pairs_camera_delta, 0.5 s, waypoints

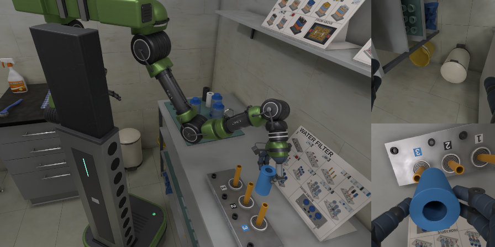R 298 180 818, -4 82 57, -17 -57 81, 45, tips 0 -31 145, 12 32 146, -12 31 146. L -498 -139 1473, 29 58 76, -93 37 7, 126, tips 0 75 145, 12 -74 147, -12 -74 147. Base. Camera 883, 4 -83 -56

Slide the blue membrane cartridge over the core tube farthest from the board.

R: position x=+8 y=+39 z=-19 rotation rx=-0.6 ry=+4.3 rz=+2.9 grip=-15 thumb thumb_x=+0 thumb_y=+14 thumb_z=-3 index index_x=+0 index_y=-14 index_z=-3 middle middle_x=+0 middle_y=-12 middle_z=-2 | L: position x=+0 y=+0 z=+0
